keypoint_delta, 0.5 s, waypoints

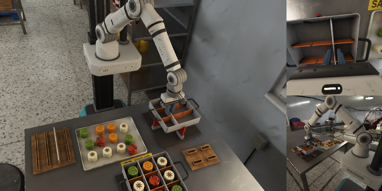R 203 813 799, 0 100 0, -91 0 -41, 19. Base. Camera 933, 5 67 74, 100 -8 0

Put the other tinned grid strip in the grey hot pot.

R426429475500500500500500500 B500500500
